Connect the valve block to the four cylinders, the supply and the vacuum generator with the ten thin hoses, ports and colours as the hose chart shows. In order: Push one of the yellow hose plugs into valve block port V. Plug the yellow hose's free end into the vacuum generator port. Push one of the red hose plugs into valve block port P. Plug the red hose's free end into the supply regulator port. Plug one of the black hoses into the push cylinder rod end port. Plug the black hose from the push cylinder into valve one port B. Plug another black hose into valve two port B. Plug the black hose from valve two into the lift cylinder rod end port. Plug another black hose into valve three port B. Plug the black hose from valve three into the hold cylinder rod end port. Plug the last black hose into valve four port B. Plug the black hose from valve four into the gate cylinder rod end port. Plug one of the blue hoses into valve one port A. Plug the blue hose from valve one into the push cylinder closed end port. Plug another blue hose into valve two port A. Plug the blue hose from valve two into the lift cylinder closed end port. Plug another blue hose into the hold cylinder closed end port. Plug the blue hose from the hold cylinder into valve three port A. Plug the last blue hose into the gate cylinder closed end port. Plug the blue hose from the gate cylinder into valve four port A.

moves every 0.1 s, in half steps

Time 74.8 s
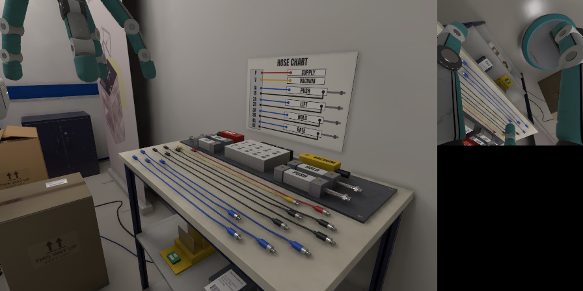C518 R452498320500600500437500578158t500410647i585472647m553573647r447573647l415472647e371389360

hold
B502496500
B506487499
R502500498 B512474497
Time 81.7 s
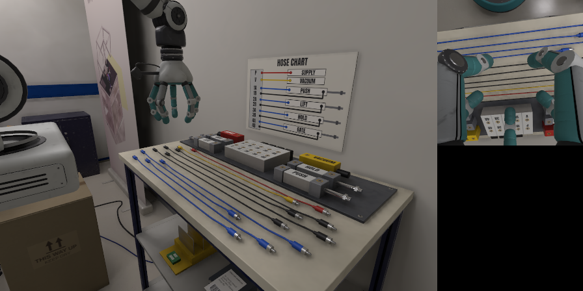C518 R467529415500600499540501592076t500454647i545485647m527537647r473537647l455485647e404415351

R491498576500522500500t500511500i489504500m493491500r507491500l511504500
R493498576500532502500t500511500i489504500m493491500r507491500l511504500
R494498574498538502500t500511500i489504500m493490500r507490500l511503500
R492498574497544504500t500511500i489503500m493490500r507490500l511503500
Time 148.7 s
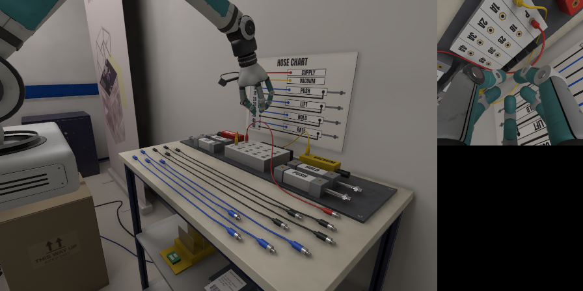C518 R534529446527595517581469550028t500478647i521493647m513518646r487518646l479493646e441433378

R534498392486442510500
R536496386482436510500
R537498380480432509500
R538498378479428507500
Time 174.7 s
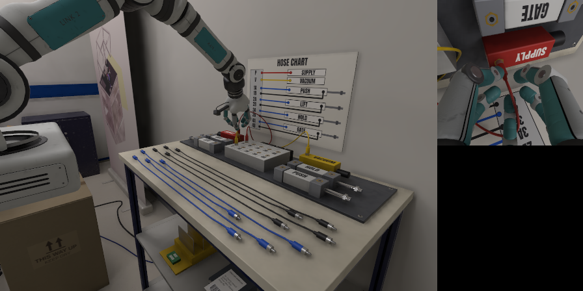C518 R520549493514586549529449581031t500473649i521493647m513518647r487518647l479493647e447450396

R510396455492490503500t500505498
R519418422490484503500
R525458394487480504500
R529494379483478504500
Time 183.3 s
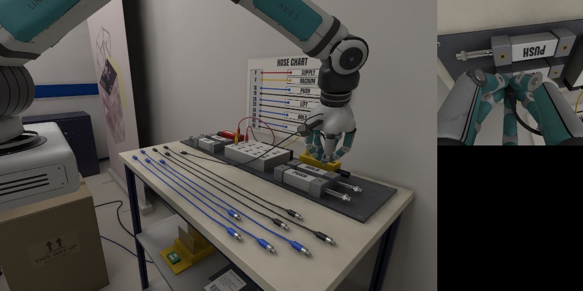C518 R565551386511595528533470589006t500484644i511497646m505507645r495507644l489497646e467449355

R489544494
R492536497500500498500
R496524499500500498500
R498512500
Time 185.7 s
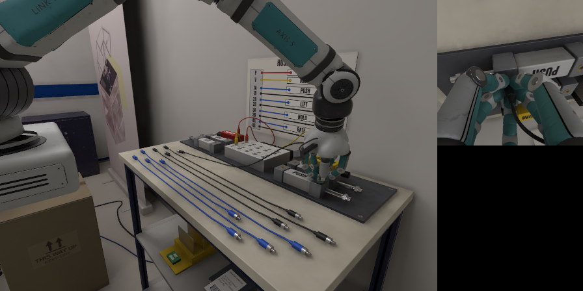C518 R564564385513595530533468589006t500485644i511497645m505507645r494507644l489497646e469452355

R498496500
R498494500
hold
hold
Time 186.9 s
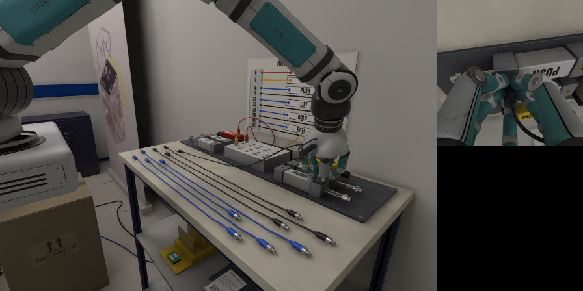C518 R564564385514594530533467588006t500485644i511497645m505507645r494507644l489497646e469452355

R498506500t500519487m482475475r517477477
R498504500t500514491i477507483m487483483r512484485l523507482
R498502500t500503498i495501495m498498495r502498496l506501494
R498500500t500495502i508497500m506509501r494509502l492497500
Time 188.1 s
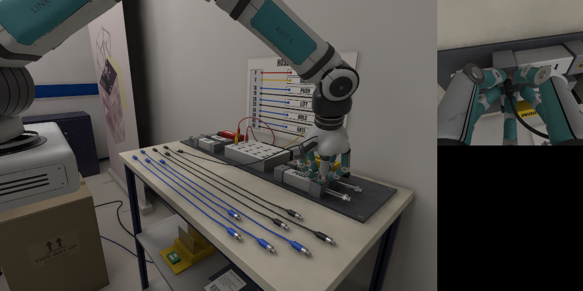C518 R564562385514594530533467589030t500475648i521493647m513518647r487518647l479493647e469451355

R496436499
R496408499500504500500t500503500
R489394505498510502500t500504499
R477388519495516503500t500504499
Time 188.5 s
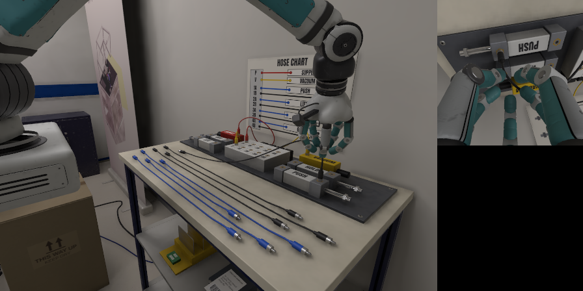C518 R563545385515595529536468587029t500476648i521493647m513518647r487518647l479493647e462443354

R456402536493524505500
R431434559493530505500
R415464573493532505500
R408484580491536507500
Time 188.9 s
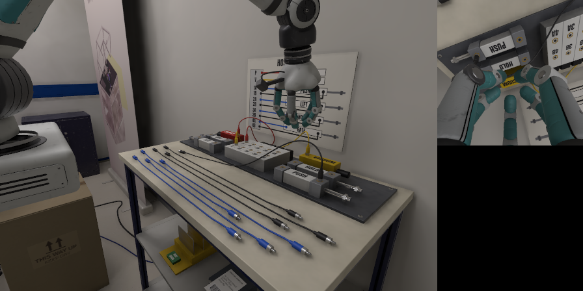C518 R547529399517597519558474577028t500478647i521493647m513518647r487518647l479493647e448432359

R408494582491538509500
R406498581493540509500
R406500580494544511500
R406498580494546513500
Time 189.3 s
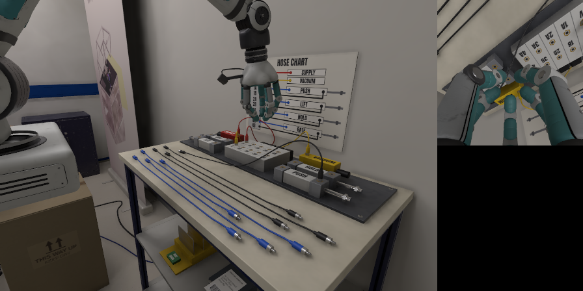C518 R529529415515598509579482559028t500478647i521493647m513518647r487518647l479493647e437427366

R408498580494546513500
R408500578496546514500
R408500578496548514500
R408498578498548514500
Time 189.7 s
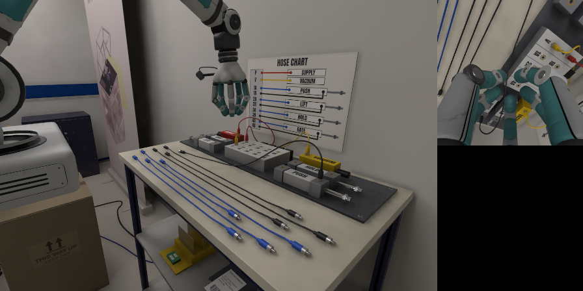C518 R508529433508600501596492528028t500478647i521493647m513518647r487518647l479493647e431426373

R408498578500546516500
R408498578500546516500
R410498578502546514500
R410500576504546513500
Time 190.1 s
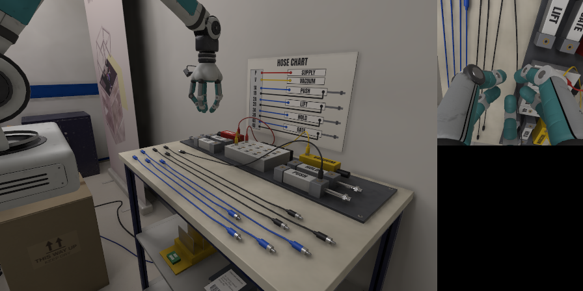C518 R485529453496600500599504489028t500478647i521493647m513518647r487518647l479493647e428428380

R408502576504544513500
R410508576504540513500
R417526569506538513500
R434562555507536511500
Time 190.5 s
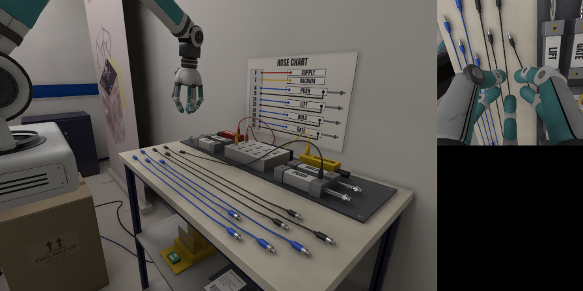C518 R468532468489599504592512463028t500478647i521493647m513518647r487518647l479493647e424430386

R454588536507532509500
R480598515507526507500
R496594501505522505500
R503582496505516505500
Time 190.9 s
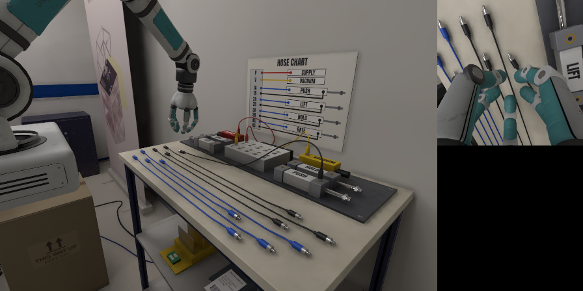C518 R461553473485598510581518445028t500478647i521493647m513518647r487518647l479493647e427435394

R503568496504510503500
R501552496502506500500
R501536496
R501516496
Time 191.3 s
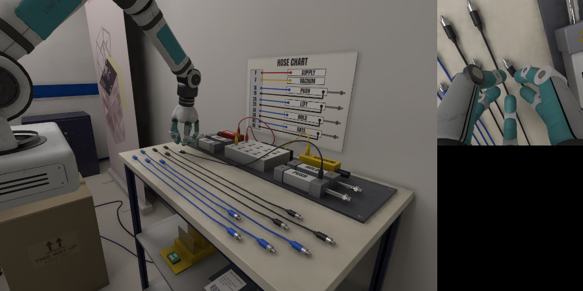C518 R462566473484598512578520441028t500478647i521493647m513518647r487518647l479493647e430440398

hold
hold
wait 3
R501496496
hold
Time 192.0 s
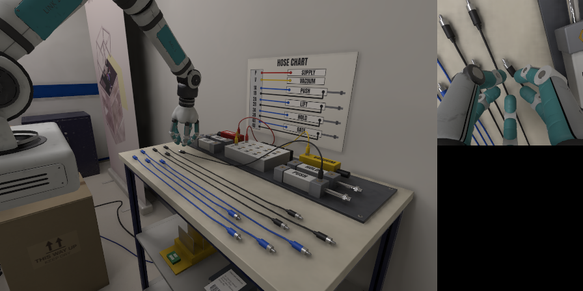C518 R462566473484598512578520441028t500478647i521493647m513518647r487518647l479493647e430440398

hold
hold
R497518504
R495538509
R497542508500498502500
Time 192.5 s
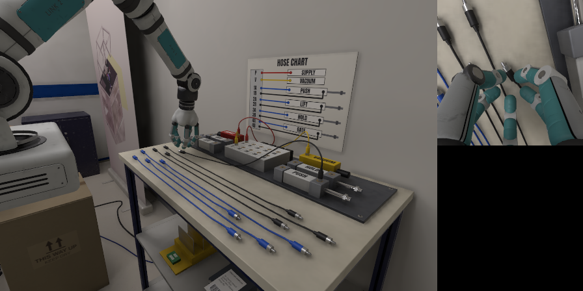C518 R461570474484598512578520441028t500478647i521493647m513518647r487518647l479493647e431442400

R500534502
R499522496
R499512496
hold
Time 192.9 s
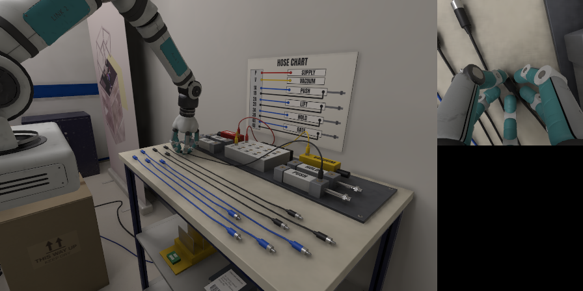C518 R461575475483598512578520441028t500478647i521493647m513518647r487518647l479493647e433445403

hold
R496504499
R494504501
R494502501
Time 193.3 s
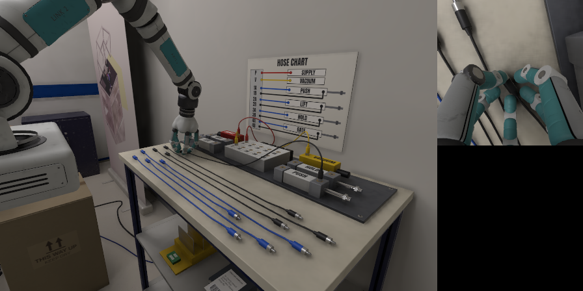C518 R461576475483598512578521442027t500480646i521493647m513518647r487518647l479493647e432446403

R494502501t500500501i497501500m498498500r501498500l502501500
R494502499t500504501i494502500m496496500r503495500l505502500
R494500499t500502501m496495500l505502500
Rt500499500i494502500m496495500r504495500l505502500
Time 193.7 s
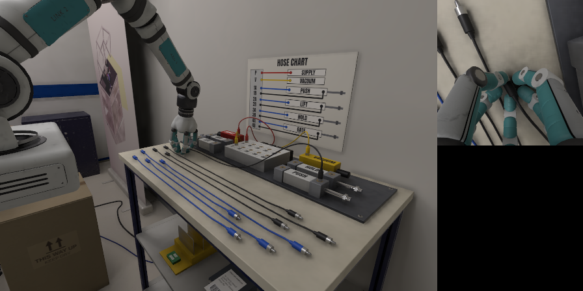C518 R460576476483598512578521441021t500481647i517495647m511515647r489515648l483494647e432446403

R498502498i494502500m496495500r501499499l506502500
R498502498i494502499m499499499l506502499
R496500497i493502499l506502499
Rt500501500i497501499m497496498r502497499l503501499
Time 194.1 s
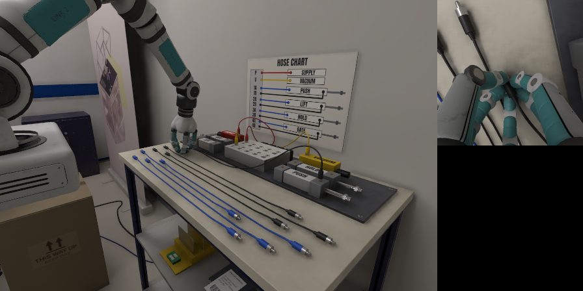C518 R459576476483598512578521441020t500480646i512497648m509513647r489515647l487496648e432446403

R498498498t500503499i493502496m494491496r505493496l507502496
R498492498t500505498i491502494m493490494r507491495l509502494
R498486498m494492495
R498480498r505495497
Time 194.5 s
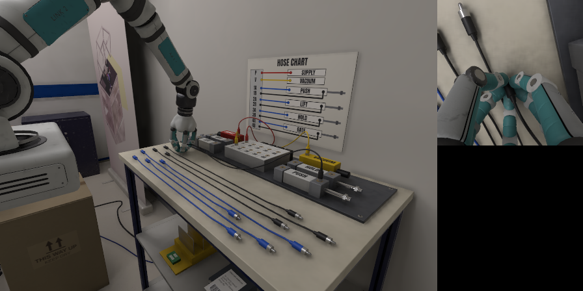C518 R459575477483598512578520441013t500483645i511496647m508510646r491511646l487496647e431445403

R501476496t500502499m495495497l509502495
R501484496
R500492498
hold
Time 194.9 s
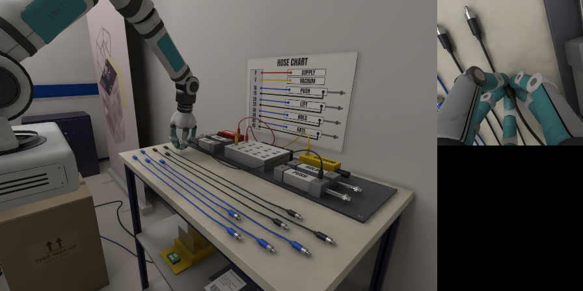C518 R459572477483598512578520441013t500483645i511496647m507510647r491511646l487496647e431444402

R500498498l510502495
R501496496t500504497i488504492m493492494r506494495l514503492
R505484493t500512493i478507484m487484486r512485488l524506484
R512470488t500519487i468510473m481475476r518477478l533509473
R521452481500498498500t500519488i467511471m480475475r519476477l535510470
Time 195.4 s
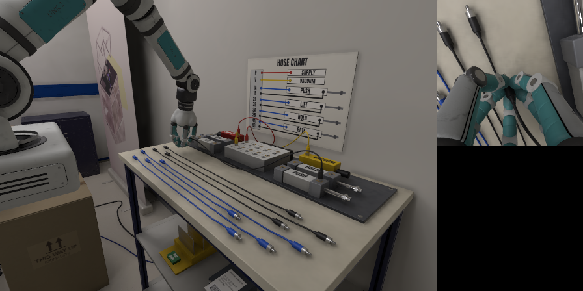C518 R460569476483598512578520441009t500485644i510496646m507509645r492510645l488496647e431442400

R528432476499496496500r518478479
R534414471495494493500i468510472m481476477l534509471
R541404467493492491500m482476477l534509472
R545402466492488487500
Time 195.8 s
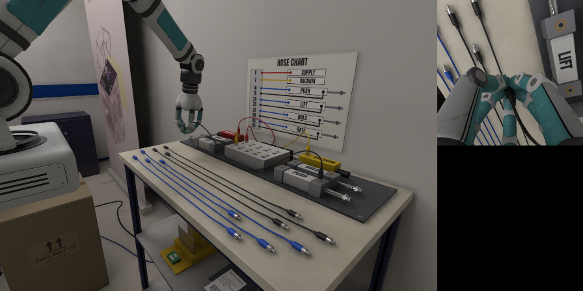C518 R467554471487599509581516444007t500486644i510497646m506508645r493509644l488496646e428434392

R551404467490486484500
R565416471488486484500
R581432473488484482500
R596454479488484482500t500517489m482477477l535509471
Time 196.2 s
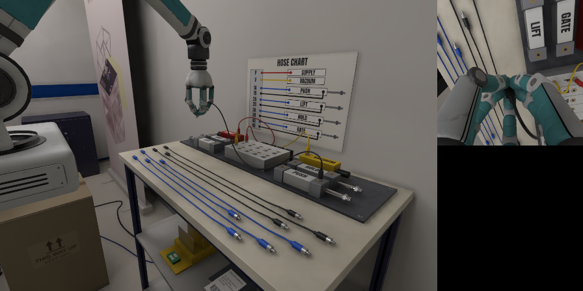C518 R483533463500600501589501454007t500486644i510496646m506508645r493509644l488496646e428431386

R605474485491484480500
R609490489491484480500
R610496491493484481500
R612500492493486481500
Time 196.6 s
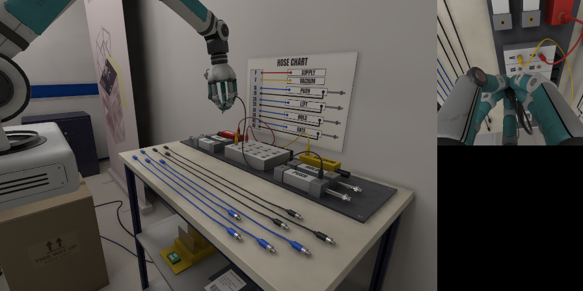C518 R504530461512599495592487464007t500486644i510496646m506508645r493509644l488496646e436437390

R610504491495486481500i467510472m482477478r517479481l535508471
R602520492496488483500
R588536492496490485500
R561552495498492488500
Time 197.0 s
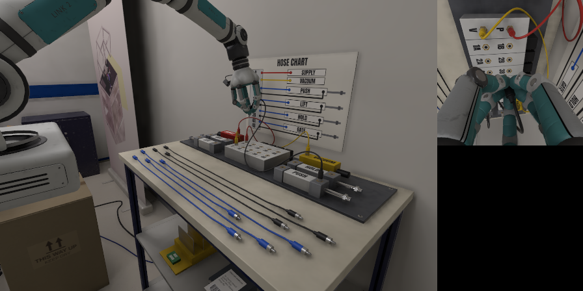C518 R530534460525596492593473474007t500486644i510496646m506508645r493509644l488496646e445446394

R531562496
R510558497501498496500
R502544498
R498522498
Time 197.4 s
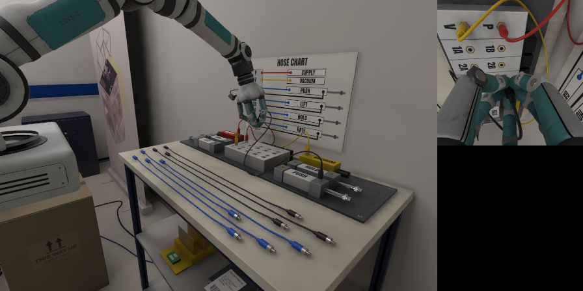C518 R535546459529595492592470476007t500486644i510496646m506508645r493509644l488496646e449452396

Ri467510471l535508470
hold
hold
R493518505501498494500
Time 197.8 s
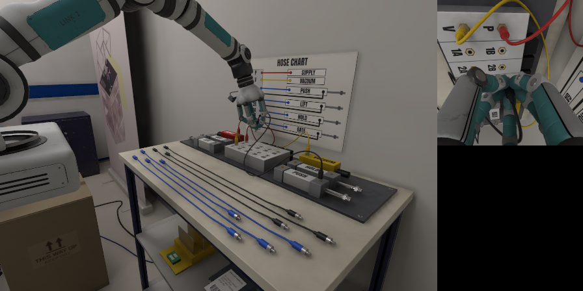C518 R535547459529595492592470476007t500486644i510496646m506508645r493509644l488496646e449452396

R488536510499498490500
R488544510498500488500
R491542507498500488500m483477479r516480481l536507469
R494534501499500492500
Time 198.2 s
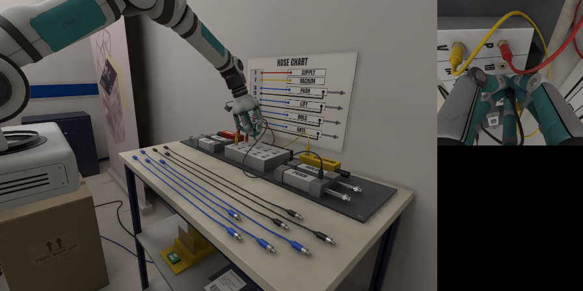C518 R533555462536593491590463477007t500486644i510496646m506508645r493509644l488496646e447454399

R498524498501500496500t500518488i468511473m481475475r518477477l532511473
hold
R499504496
hold
hold
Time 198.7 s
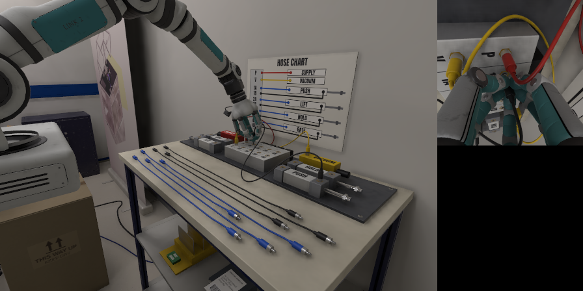C518 R533559462538592491589461477007t500486644i510497646m506508645r493509644l488496646e447455400

hold
R501504496
R501510496
R499514496
R498516498
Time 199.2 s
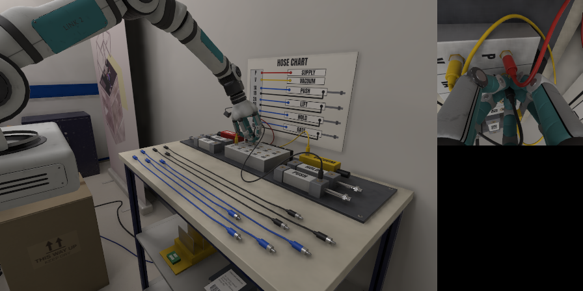C518 R532561462538592492589461477007t500486643i510497646m505508645r493509644l488497646e448455400

R501518496
R501522496
R501522496
R499524496
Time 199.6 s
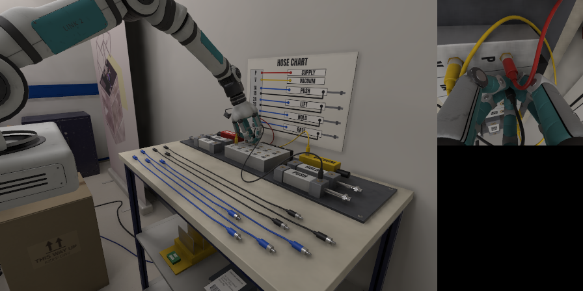C518 R533561462539592492589461477007t500487643i510497646m506508645r494509644l488498646e448456401

R499526496
R501526496
hold
R501518496
hold
